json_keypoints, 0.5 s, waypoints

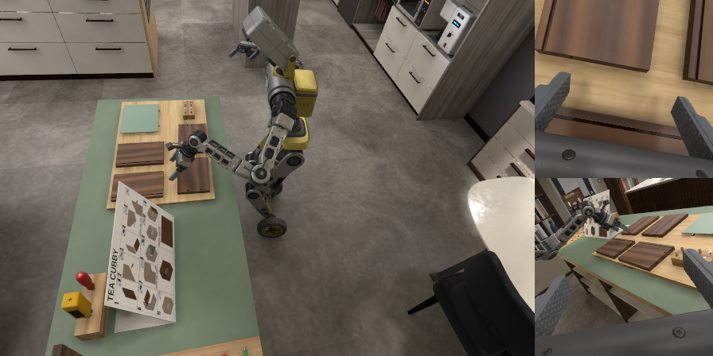R 235 -279 1113, 49 87 -7, 85 -49 -18, 110. L 526 374 939, 57 6 -82, 11 -99 0, 100. Base. Camera 270 1296 2019, -11 -63 -77, -99 5 11
{"right": {"points": [176.9, -383.9, 1121.1, 179.6, -247.5, 1124.2, 290.7, -311.1, 1101.4]}, "left": {"points": [457.6, 366.2, 1036.9, 532.3, 314.0, 938.3, 519.5, 433.7, 938.8]}, "base": [0.0, 0.0, 0.000]}

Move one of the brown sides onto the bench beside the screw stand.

{"right": {"points": [177.0, -383.9, 1121.1, 179.7, -247.5, 1124.2, 290.7, -311.1, 1101.4]}, "left": {"points": [453.1, 364.8, 994.4, 528.4, 312.0, 896.6, 515.6, 431.7, 896.2]}}
